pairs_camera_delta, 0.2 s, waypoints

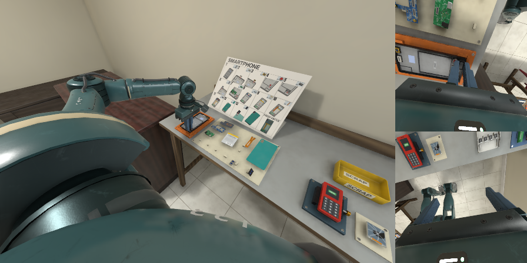R 454 207 73, 0 73 68, 74 46 -49, 110. L -43 -22 648, 1 73 68, -67 51 -54, 11. Base. Camera 460, 0 -73 -68

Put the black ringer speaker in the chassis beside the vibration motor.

R: position x=+0 y=+0 z=+0 | L: position x=+0 y=+4 z=+4 grip=-2 | base forward=+0 left=+0 turn_left=+0.0
